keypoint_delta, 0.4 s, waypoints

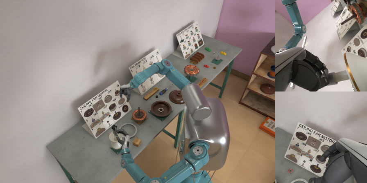R -134 1111 1064, -16 94 -30, -71 10 70, 31, tips 15 15 124, 15 79 125, 7 44 74. L -187 1269 875, -74 -1 68, -62 41 -67, 6, tips 15 -37 124, 24 -58 126, 6 -58 124. Base. Camera 1488, -3 70 71, 100 4 0

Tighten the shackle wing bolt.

R500500500t500500500i500500500m500500500 L500498501505480504496521495t501491498i498508497m500503499 B500500500
